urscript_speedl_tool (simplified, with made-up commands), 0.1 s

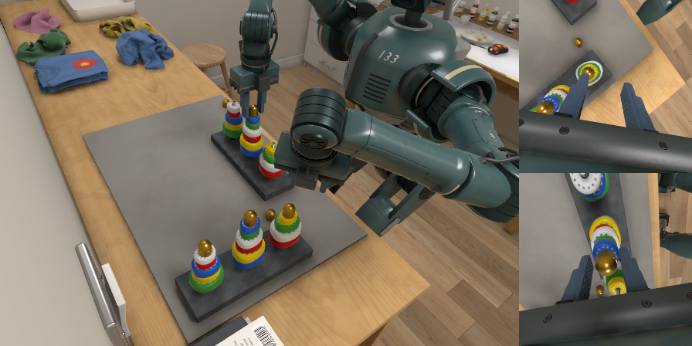R 15 511 766, 1 100 0, 84 -1 54, 35. L 116 444 450, 13 91 39, 95 0 -31, 43. Base. Camera 700, 4 69 72, 100 -6 0

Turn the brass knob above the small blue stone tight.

right: speedl(in_tool([0.000, 0.000, -0.011, -0.01, 0.00, -2.09]), a=5)
right: rq_move(162)
left: speedl(in_tool([0.000, 0.000, 0.000, 0.00, 0.00, 0.00]), a=5)
left: rq_move(156)
set_base([0.000, 0.000, 0.00])
